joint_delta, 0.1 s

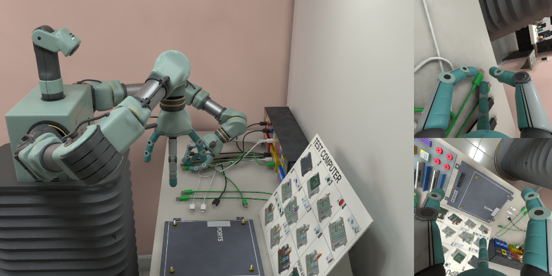R joints 123 53 -89 111 -113 138 101, 389 -271 304, 0 0 -100, 0 100 0, 142, tips 0 -82 147, 71 41 147, -71 41 147. L joints 89 36 -117 65 -92 133 173, 413 259 30, -77 -24 -59, -56 -18 81, 27, tips 0 22 147, 18 -11 147, -19 -9 147. Torso joints 304. Base. Camera 446 -1233 805, 2 91 -41, 100 -2 0

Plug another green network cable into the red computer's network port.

L492492503491501494495501t500500500i500500500m501497500 B500500500
